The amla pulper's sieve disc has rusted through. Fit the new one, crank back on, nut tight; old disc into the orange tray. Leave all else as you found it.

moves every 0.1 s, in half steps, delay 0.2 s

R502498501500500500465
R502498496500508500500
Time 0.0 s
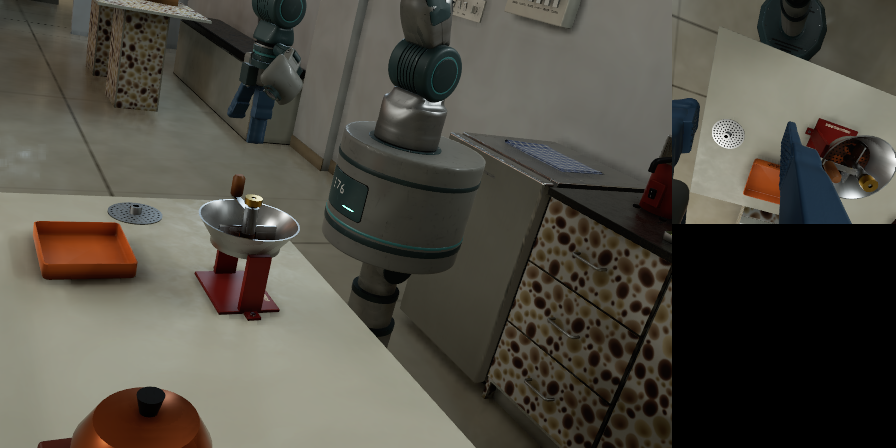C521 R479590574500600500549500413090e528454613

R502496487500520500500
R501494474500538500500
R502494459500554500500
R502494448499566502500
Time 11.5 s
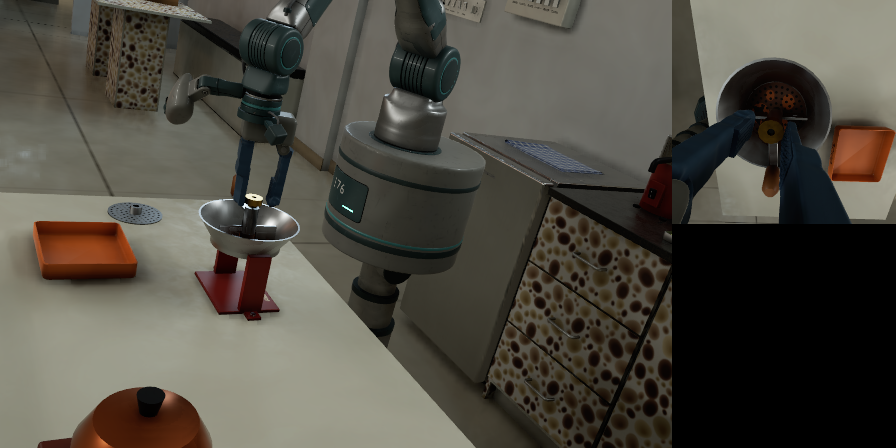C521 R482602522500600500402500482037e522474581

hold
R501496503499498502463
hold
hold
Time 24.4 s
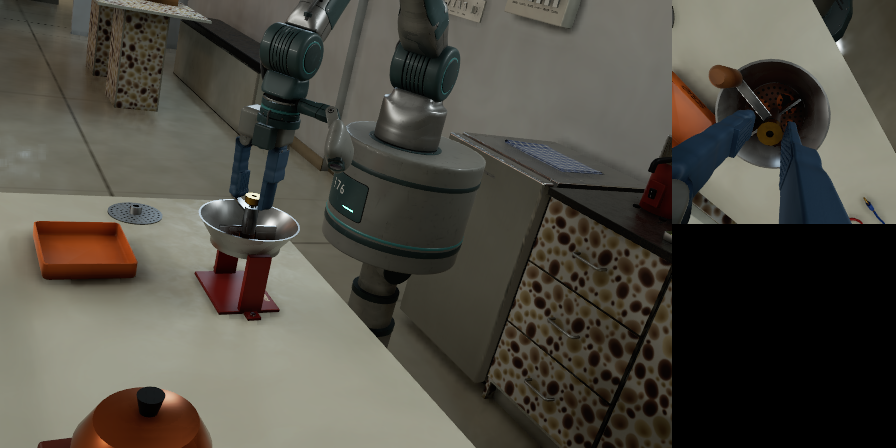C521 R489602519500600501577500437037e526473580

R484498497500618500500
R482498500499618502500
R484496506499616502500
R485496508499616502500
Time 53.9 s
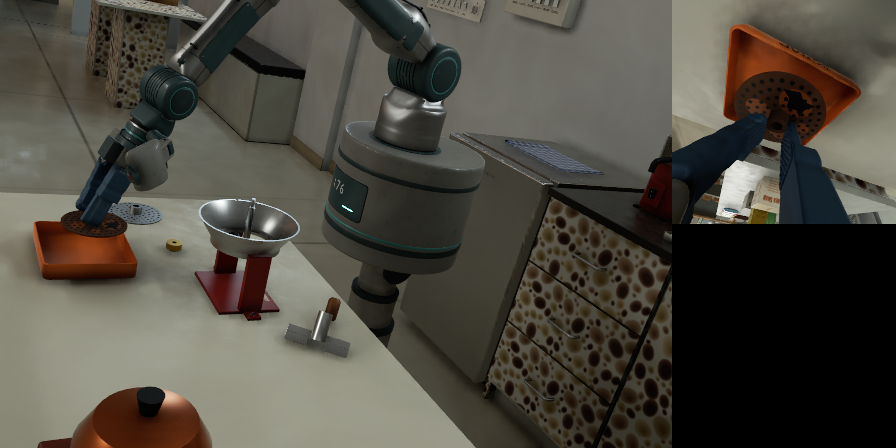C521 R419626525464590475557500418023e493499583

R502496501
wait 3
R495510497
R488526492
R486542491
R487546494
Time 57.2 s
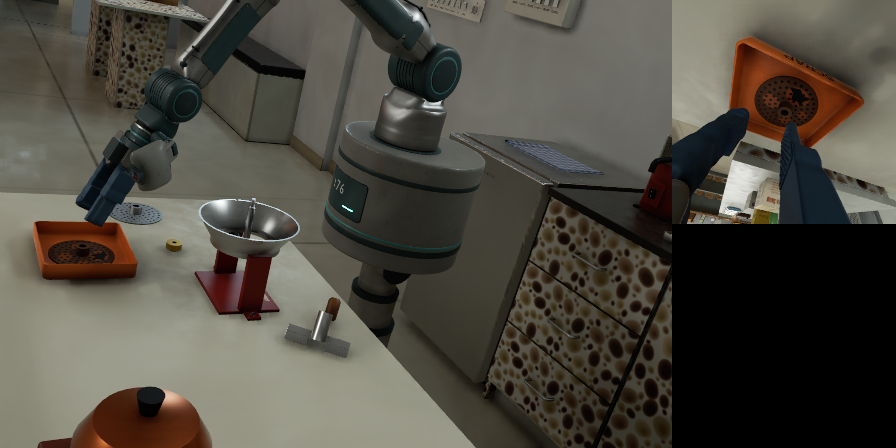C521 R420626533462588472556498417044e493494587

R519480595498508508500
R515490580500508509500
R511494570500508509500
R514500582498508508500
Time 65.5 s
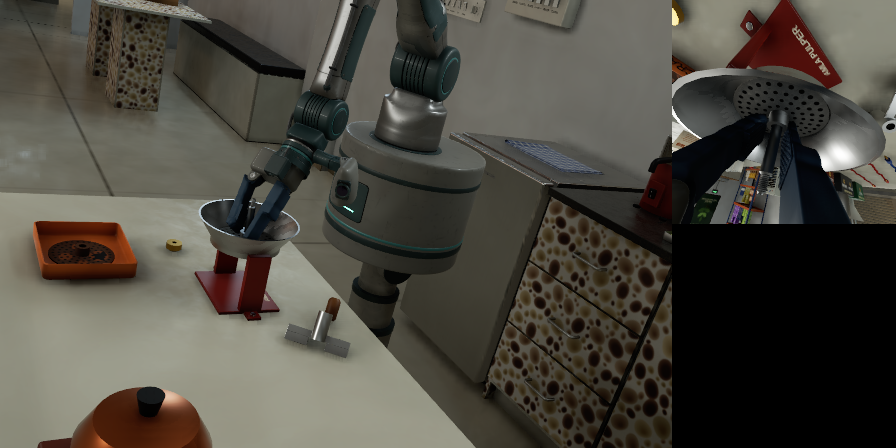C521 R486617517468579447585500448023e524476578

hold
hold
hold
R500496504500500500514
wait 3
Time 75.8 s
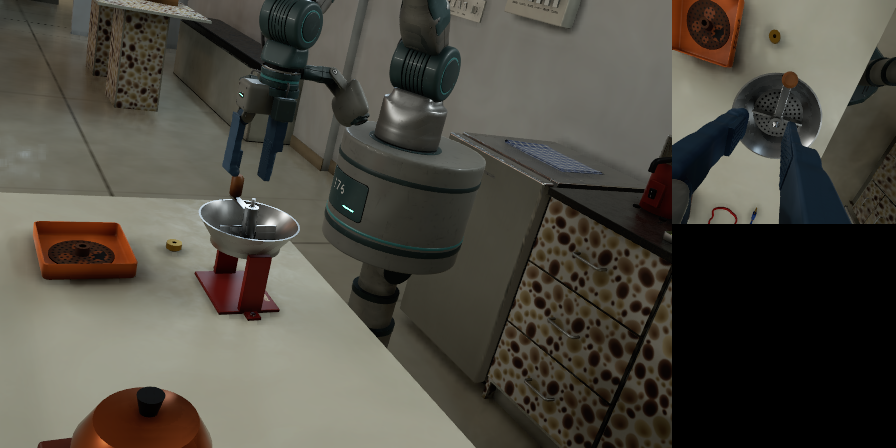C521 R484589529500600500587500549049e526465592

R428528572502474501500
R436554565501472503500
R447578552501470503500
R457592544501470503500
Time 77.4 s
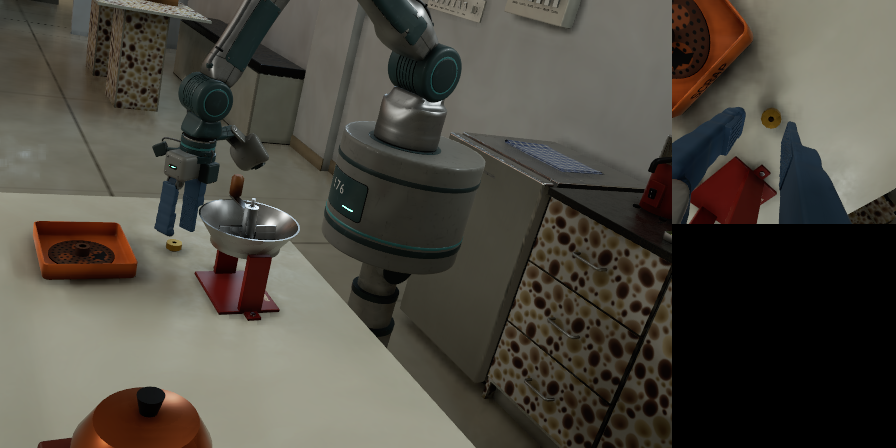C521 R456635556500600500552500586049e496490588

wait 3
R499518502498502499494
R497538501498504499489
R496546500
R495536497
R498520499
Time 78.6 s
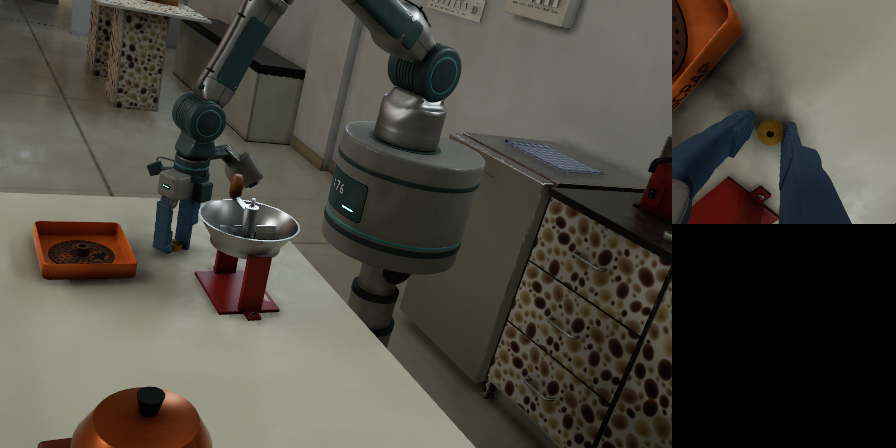C521 R454644556500600500553500585038e493497586

hold
hold
R502498501500500500463
hold
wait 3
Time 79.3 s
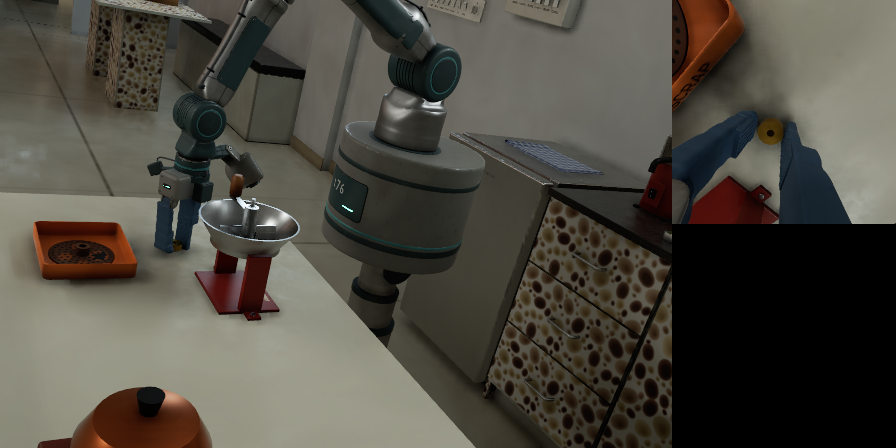C521 R455644556501600500553500585029e493497585

hold
R501486503
R501464503
R505432498499494502500
R512404493500486500500
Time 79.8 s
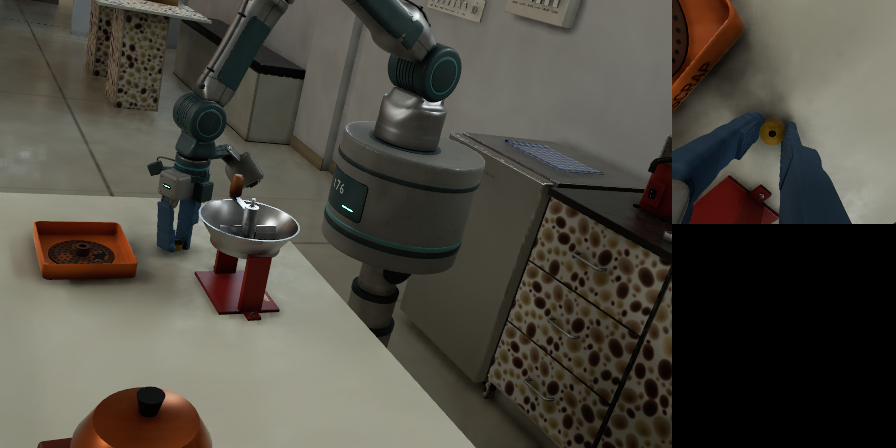C521 R454642556500600500553500585028e494495586

R518386484500476500500
R523378480501468498500
R527376475501462498500
R529378472500460500500
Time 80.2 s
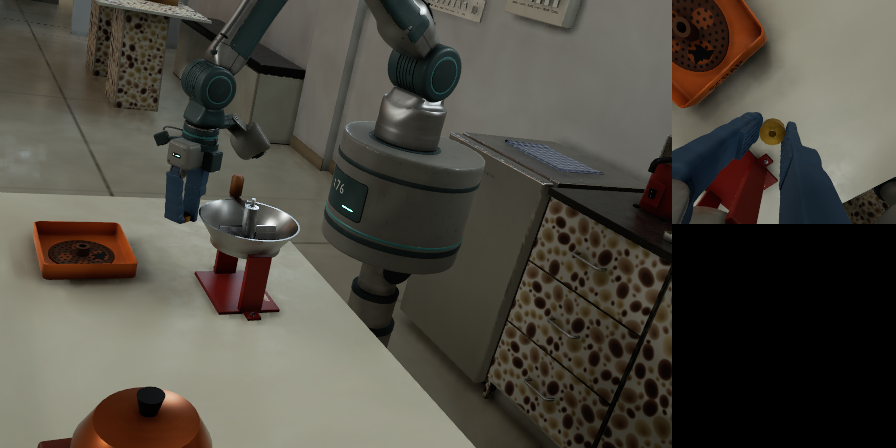C521 R457622553500600499542501591028e504480591

R537384464500456500500
R548396454500450500500
R564420440500446500500
R577452426500442500500
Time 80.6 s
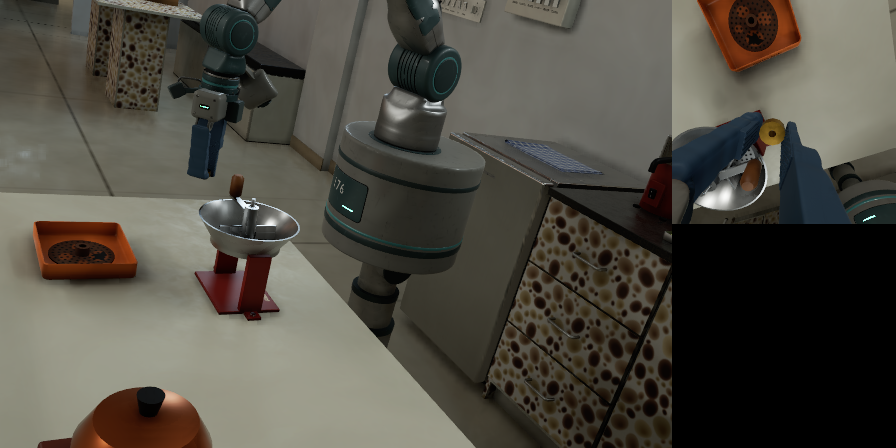C521 R464597546500600500511500599028e517467595

R580486425501444498500
R572516432501452498500
R552534451498466499500
R529542476498482499500
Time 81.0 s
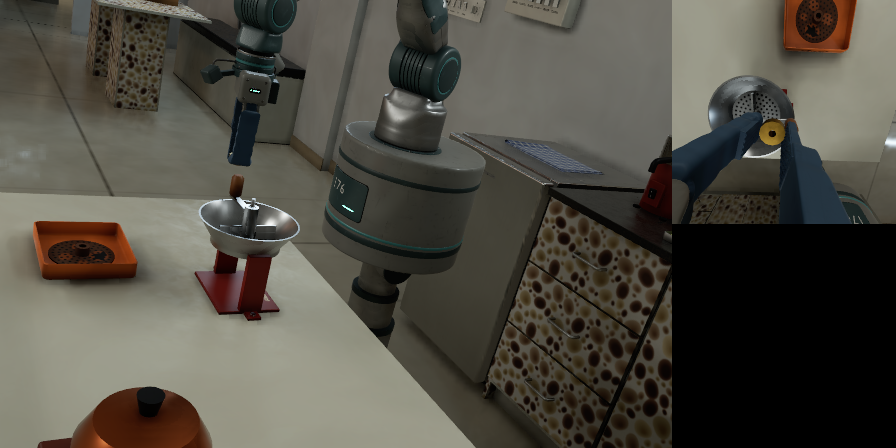C521 R479590531500600501471499596028e525467589

R510532494
R502516501
hold
hold
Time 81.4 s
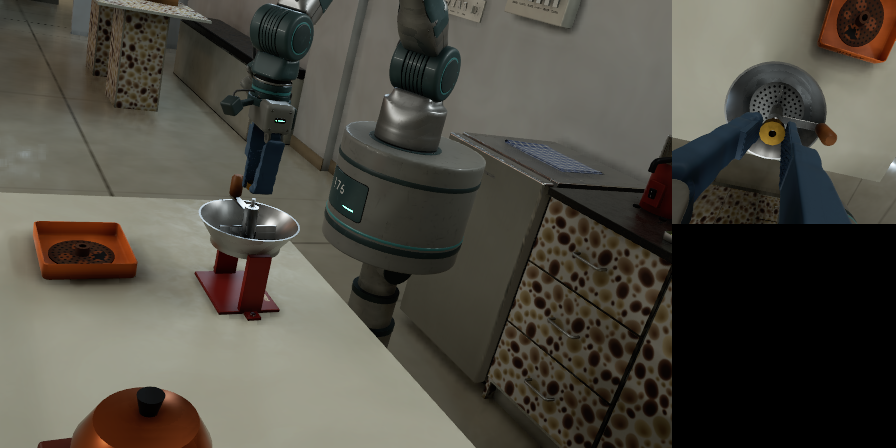C521 R485597525500600501459499591028e525470585

hold
R501498503
R503500504
R503502504
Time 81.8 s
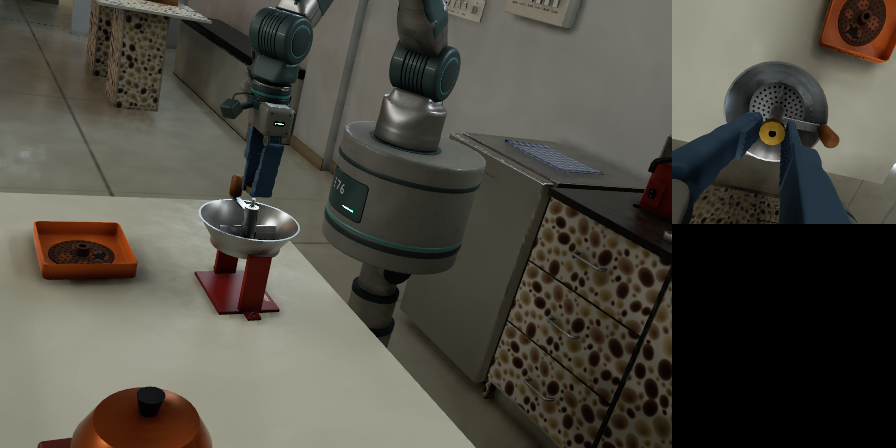C521 R485598525500600500460500591028e525470585

R503504504
R501506503
R501506503
R501506503
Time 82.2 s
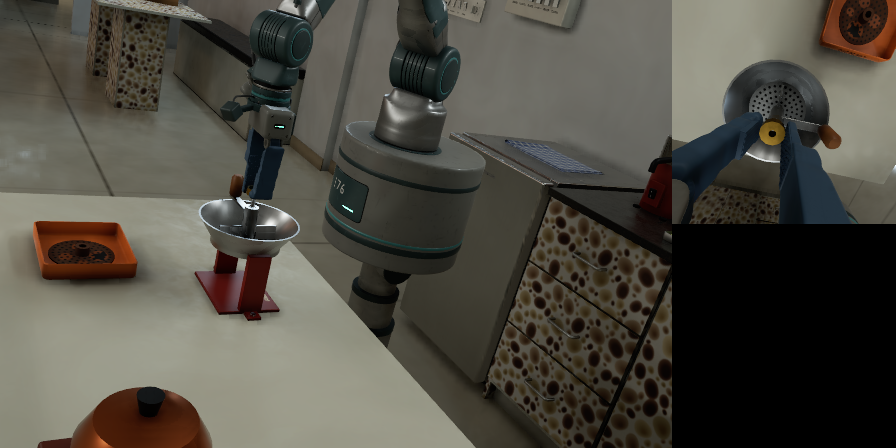C521 R485599525500600501460500591028e525471584

R501506503
R501506503
R501506503
R501504503
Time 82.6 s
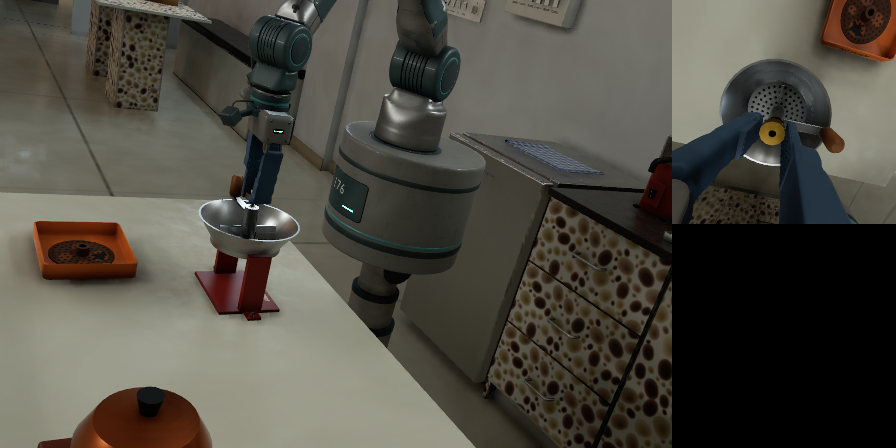C521 R485601525500600501460500591028e524472583

hold
hold
R506500505497548501500
R513500506497596501500
R515500505498616499500
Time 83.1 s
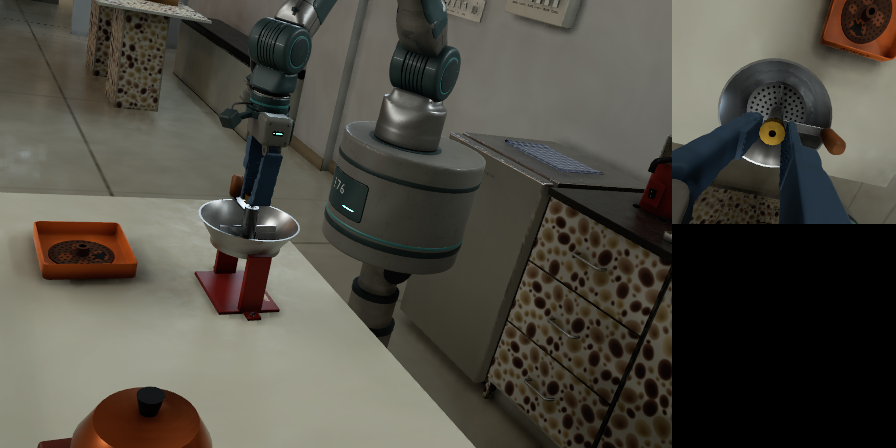C521 R485601525500600501463499593028e524472583

R515500501499618497500
R514500498499618497500
R513500495497618496500
R510500494496616498500
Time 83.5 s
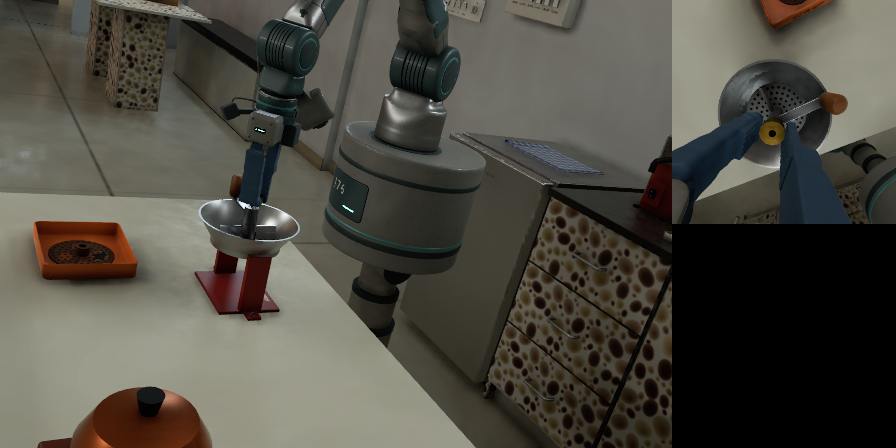C521 R488602525499600501546500589028e526471583

R508500493498616499500
R504500491498618499500
R502500490498618499500
R498500490498618499500
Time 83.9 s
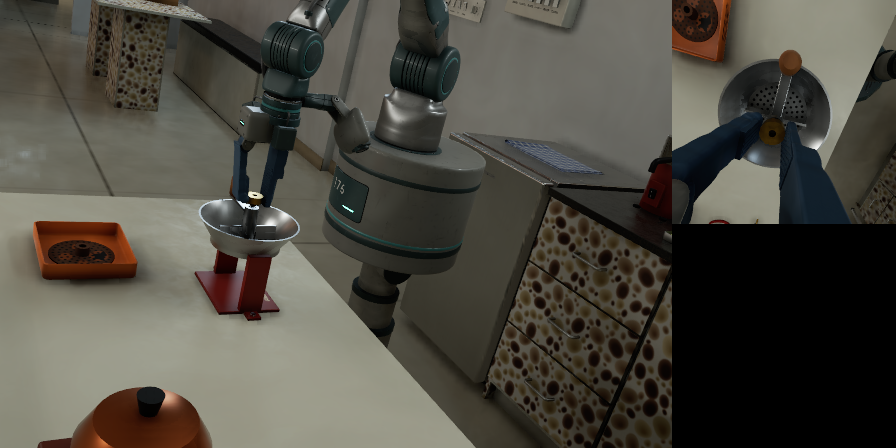C521 R490602523499600501597500523028e527472581

R495500491498618499500
R493500492497618501500
R489500495497618501500
R488498497498618499500
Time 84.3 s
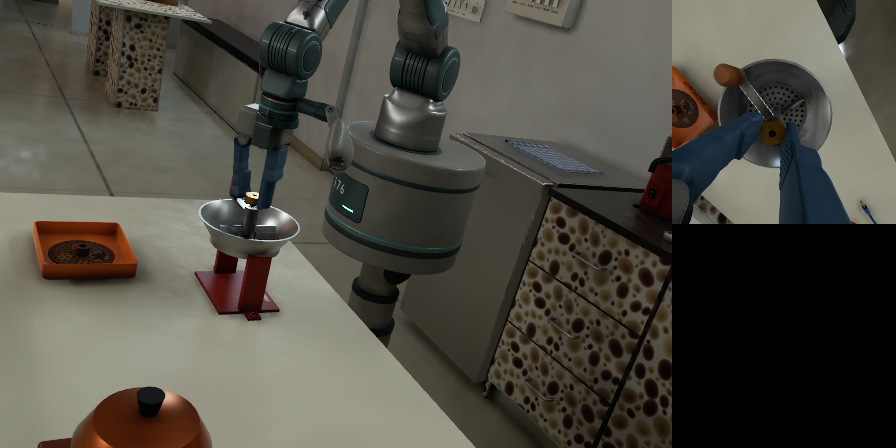C521 R489602520500600501580501440028e526473580

R487498500500618500500
R488498503499618502500
R486498507499618502500
R489496510500618500500
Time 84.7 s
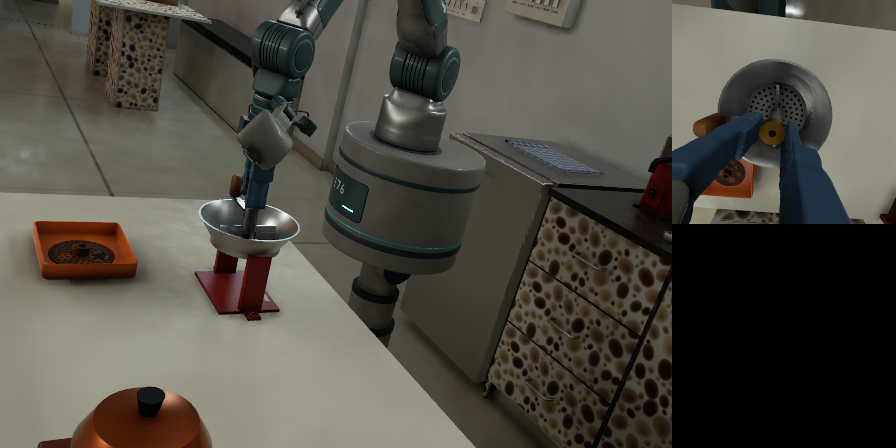C521 R486602519501600501505501400028e524475580

R490496513500618500500
R492496516500616500500
R494496517502616501500
R498496519503618499500
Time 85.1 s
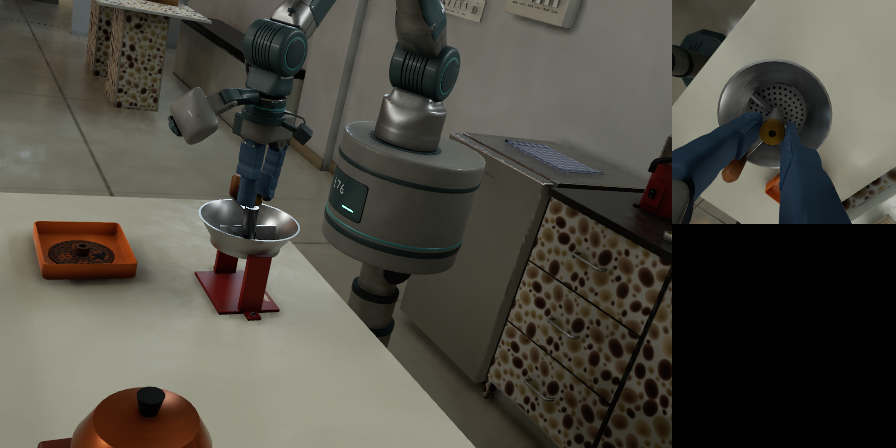C521 R483602520501600499427500432028e523474581

R500496518503610499500
R503496512503568499500
R503496508501524498500
hold
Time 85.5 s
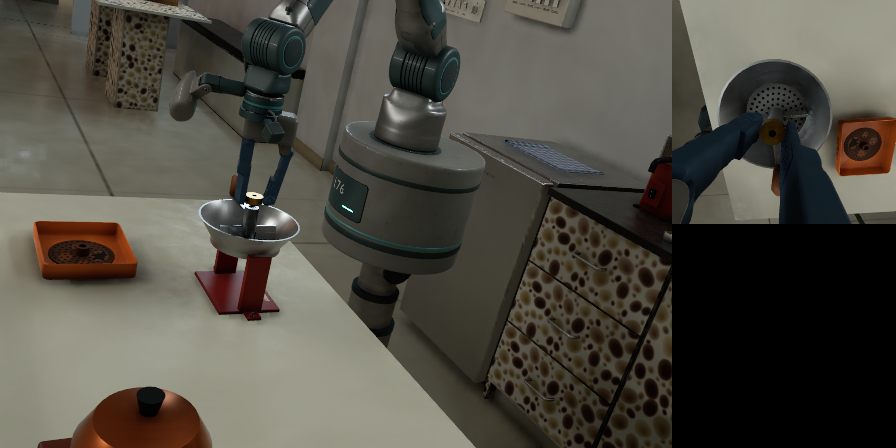C521 R483602522500600499400500507028e523473582

hold
R503496504
R503496504501498498510
R501496503501498498509
hold
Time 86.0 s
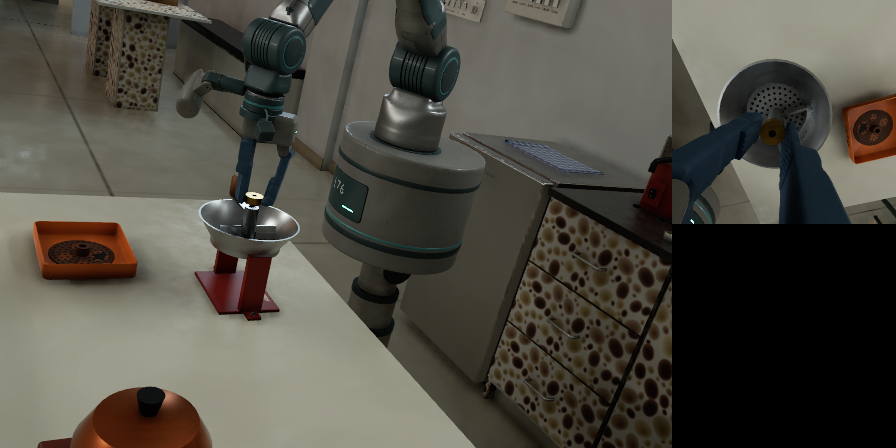C521 R483602523500600499401500511028e523473582

hold
R501498503500500500500
hold
R501498503500492500500
R498496495500452500500
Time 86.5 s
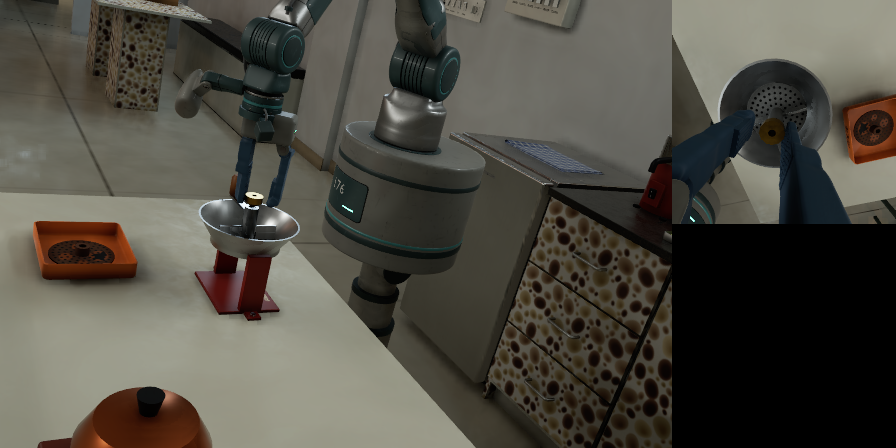C521 R483602523500600500401500511037e523473582

R497496488500408500500
R502496486500386500500
R508498488499382502500
R511496490497382501500
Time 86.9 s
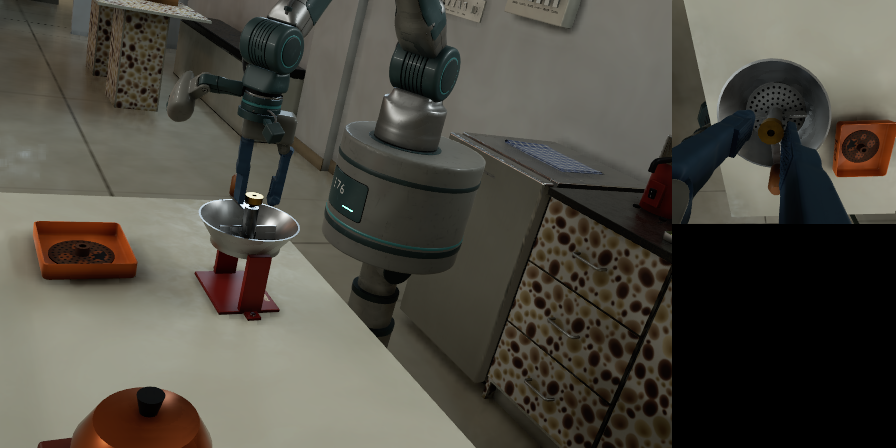C521 R482602521501600500406501466037e523475580

R515496492498382499500
R517496497498382499500
R518498500500382500500
R518496504500384500500
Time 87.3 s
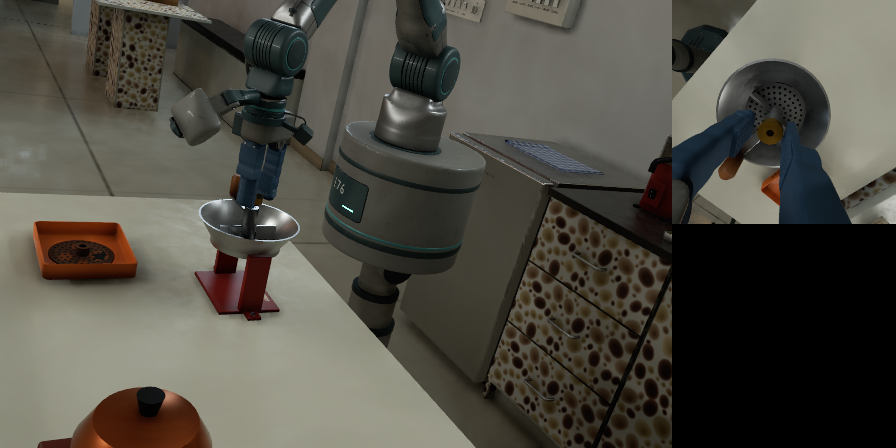C521 R485602518500600501466501406037e524475579

R519496507498384499500
R516496512498382499500
R514498513500382500500
R510498516500384500500
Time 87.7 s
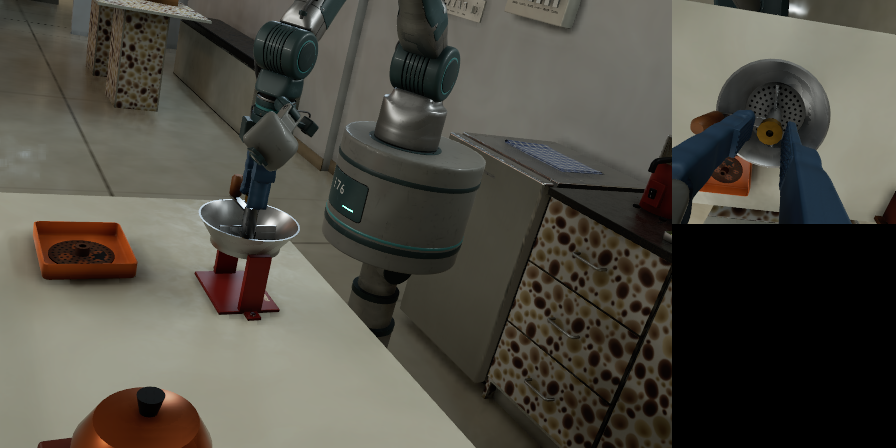C521 R488601519500600500550500413037e526473580

R508498520500384500500
R505496522500382500500
R501496521500382500500
R496498518500382500500
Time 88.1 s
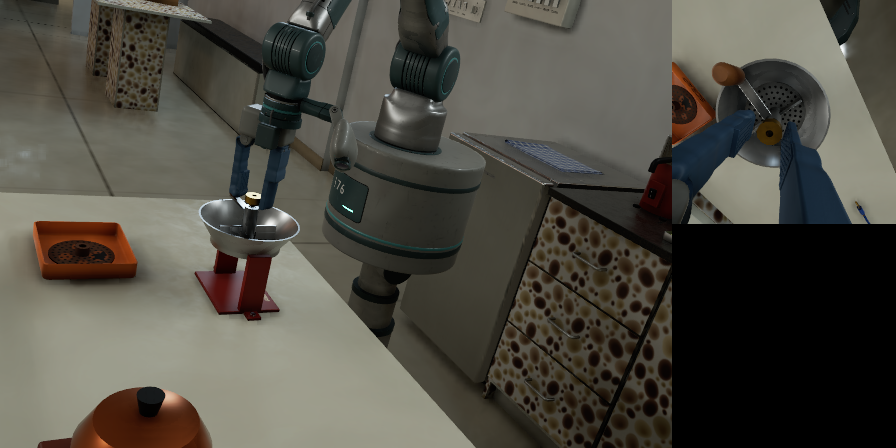C521 R491602522499600500598501483037e527471582

R493498519502384501500
R490498517502384501500
R489496515502382501500
R486498511502382501500
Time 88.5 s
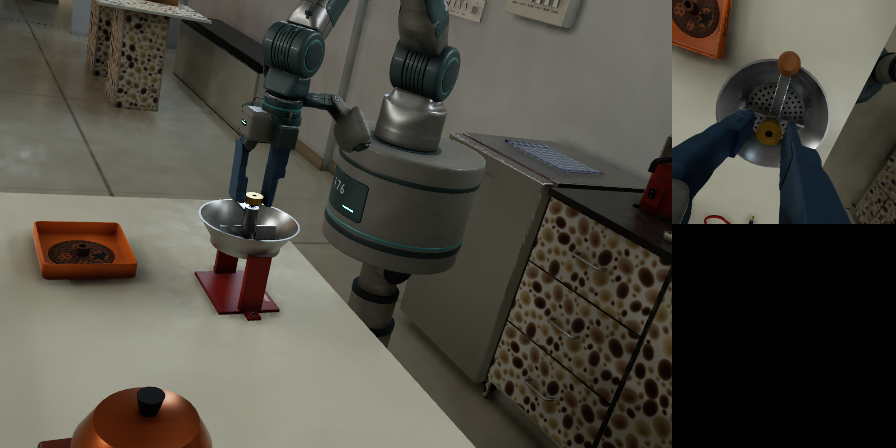C521 R489602525499600500577501564037e526470584

R483498508500382500500
R484498501500382500500
R486496498499392502500
R492496498499432502500
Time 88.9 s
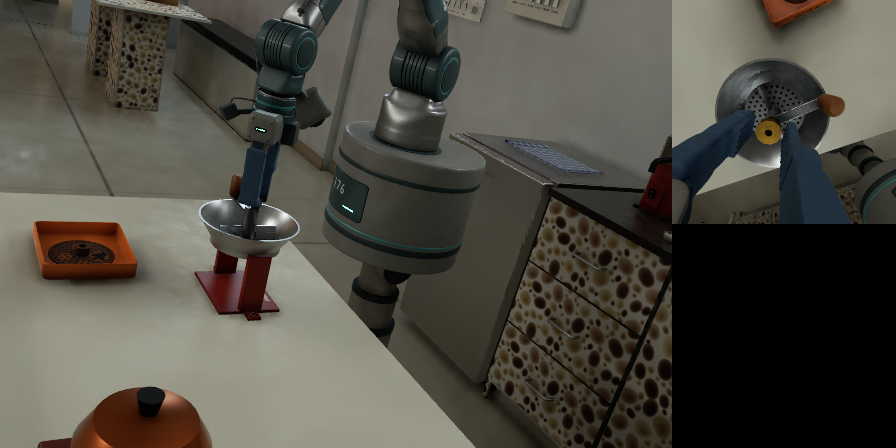C521 R486602527500600499500501600037e524471584

R497498501499474502500
hold
hold
R501496503500502500463
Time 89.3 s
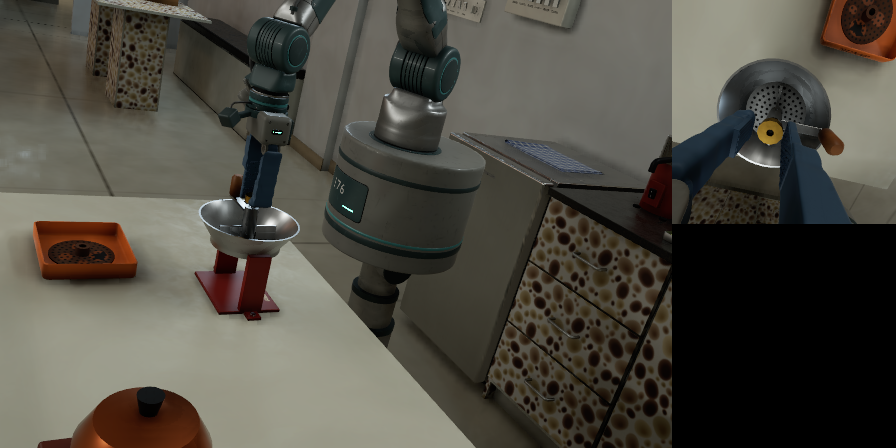C521 R484602526500600499459501591037e524471584

hold
hold
hold
hold
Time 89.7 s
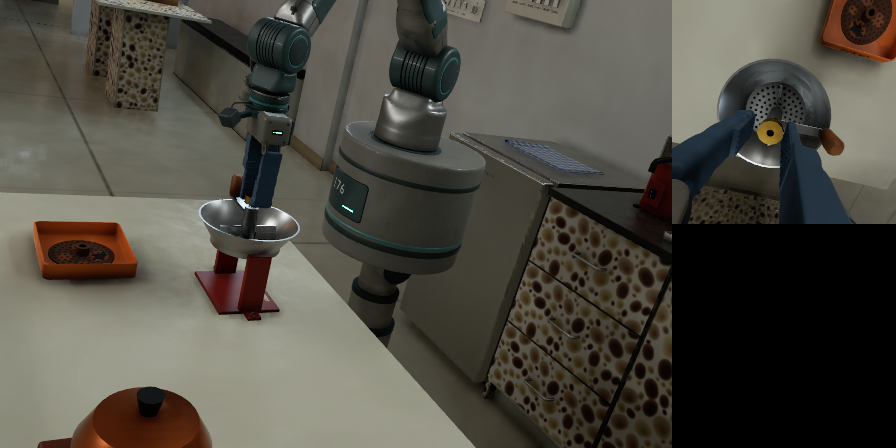C521 R485602526500600499459501591030e524472584

hold
R501498507500508500500
R506498507500548500500
R513498506500592500500
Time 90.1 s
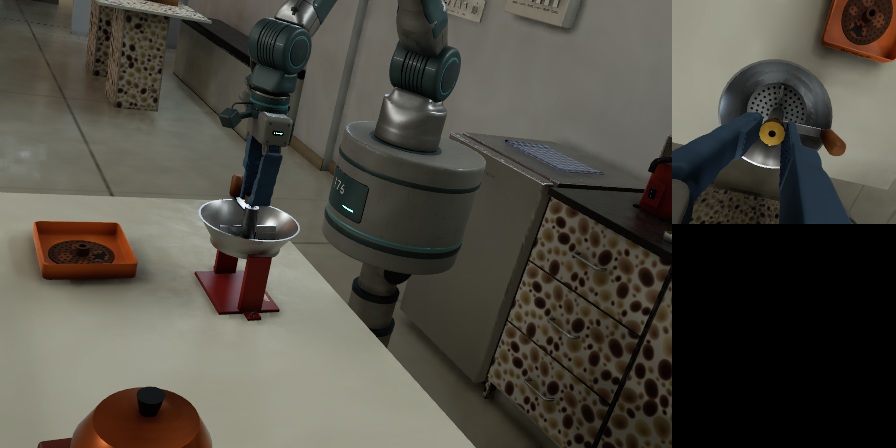C521 R485602525500600499460500592028e524471584

R515498505501614498500
R514498502499618497500
R513498500499618497500
R512498497499618497500
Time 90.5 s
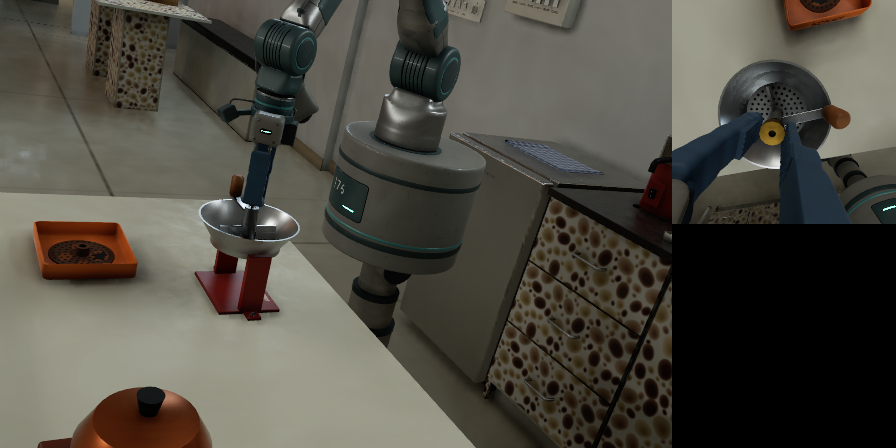C521 R487602525499600500525500597028e526471583

R510498494499618497500
R508498493498618499500
R504498491498618499500
R502498490498618499500
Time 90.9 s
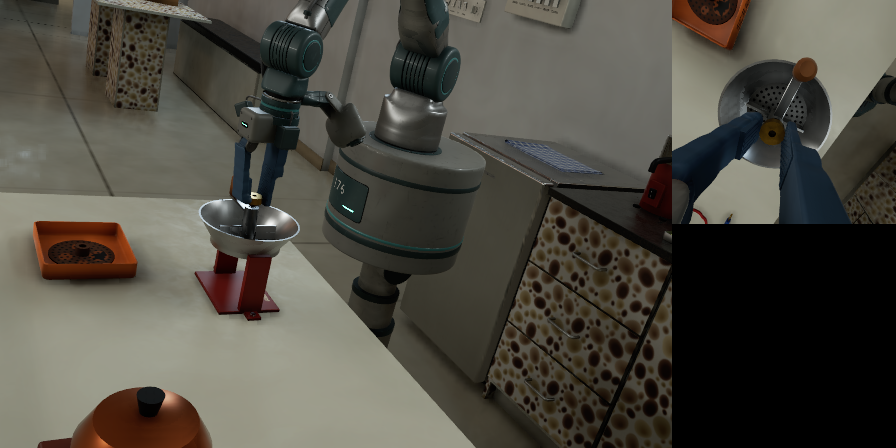C521 R489602524499600501590500543028e527471582

R498498490498618499500
R495498491498618499500
R493498492497618501500
R492498494497618501500
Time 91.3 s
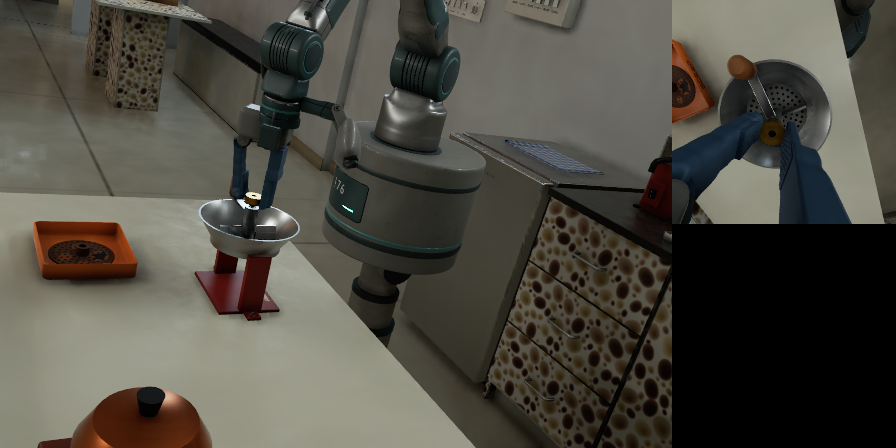C521 R489602521500600501591501459028e526473580

R488498497497618501500
R487498498500618500500
R486498502500618500500
R486498507499618502500
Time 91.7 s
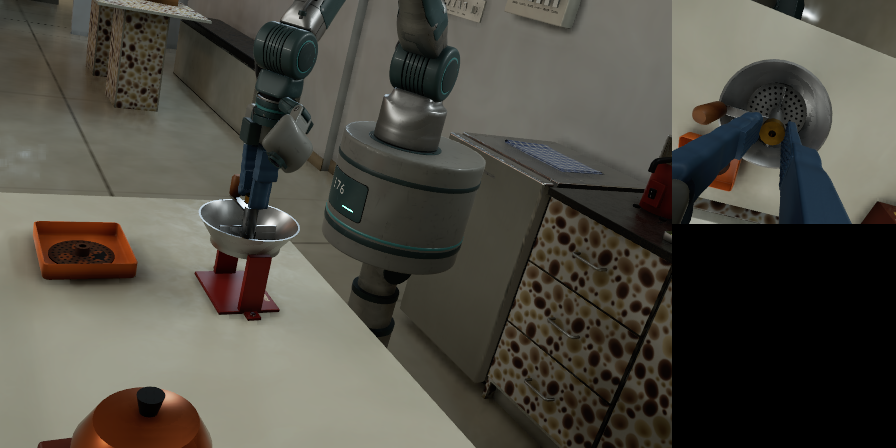C521 R487602519501600501527501404028e525474579

R487498509499618502500
R488498512500618500500
R491498514502618501500
R494498517502616501500
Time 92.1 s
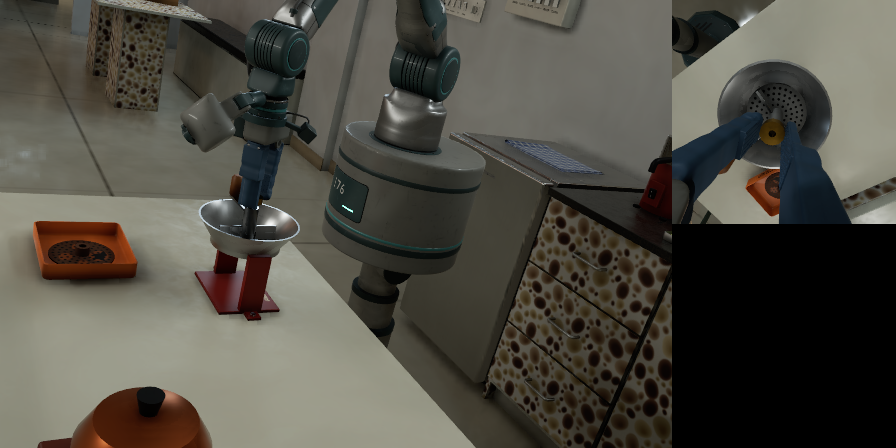C521 R484602519501600500443500418028e523475580

R496498518502616501500
R500498518503610499500
R503498512503570499500
hold
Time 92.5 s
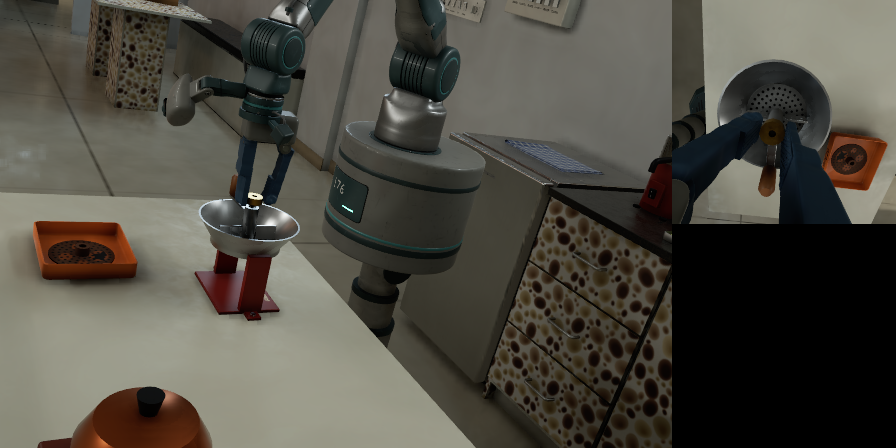C521 R483602522500600499400500490028e523474582

hold
hold
R500498504500500500510
R500498504500500500509
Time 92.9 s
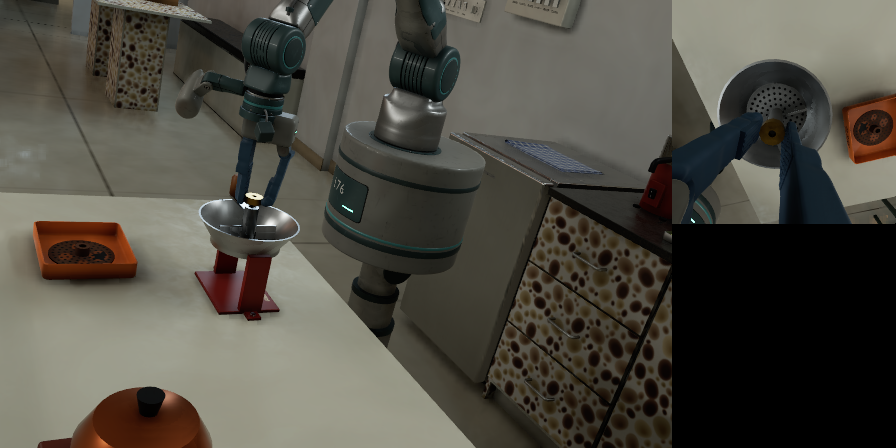C521 R483602522500600500401500511028e523473582

hold
R500498500501490498500
R498496495500450500500
R497496488500408500500
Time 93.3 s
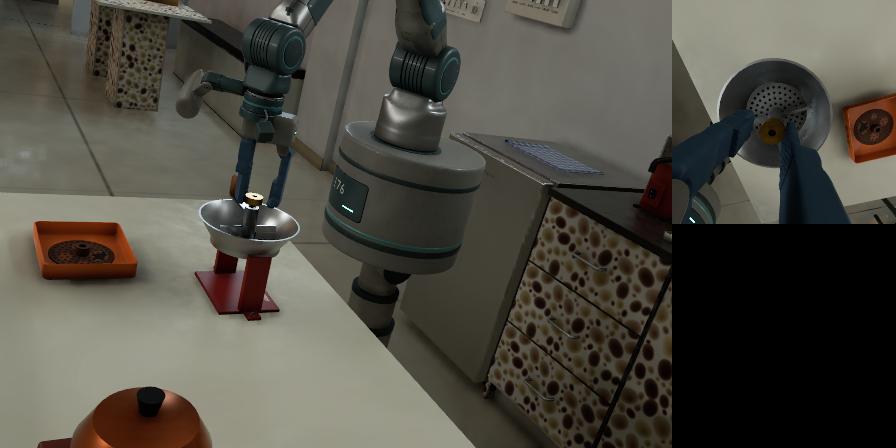C521 R482602522501600500400501505037e523474582

R502496486500386500500
R508498488500382500500
R513496491497382501500
R515496492497382501500
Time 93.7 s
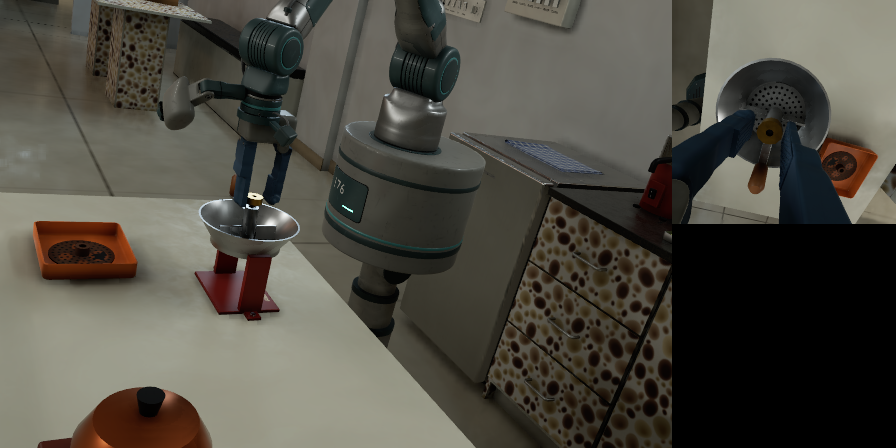C521 R483602520500600501422501438037e523475580

R515496496498382499500
R518498500500382500500
R519498502498384499500
R519496507498384499500
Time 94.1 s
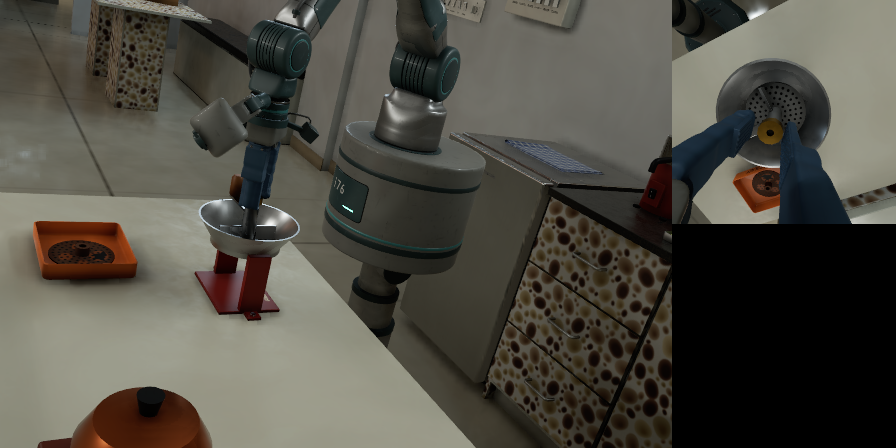C521 R486602518500600501498501400037e525475579

R516496512500382500500
R513496515500382500500
R512498517500382500500
R508498520500384500500
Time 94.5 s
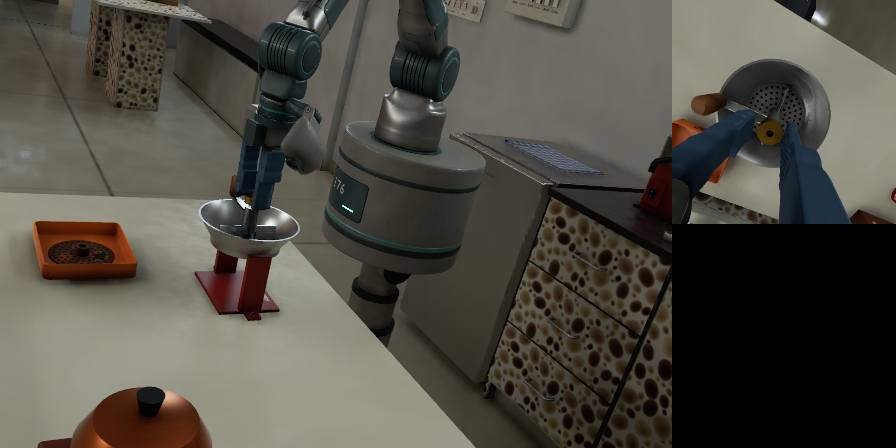C521 R489602519499600500575501434037e527473580

R504498520500384500500
R500496520501382498500
R497496521503382499500
R495498520502384501500
